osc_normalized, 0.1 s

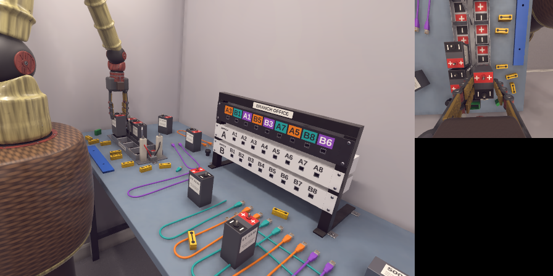R 485 293 134, -1 -1 -100, -99 17 1, 46. Base. Camera -89 -748 440, 73 60 -33, 65 -75 9

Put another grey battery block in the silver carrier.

[-0.003, -0.005, -0.043, 0.000, 0.000, 0.000, 0.49, 0.000, 0.000, 0.000]
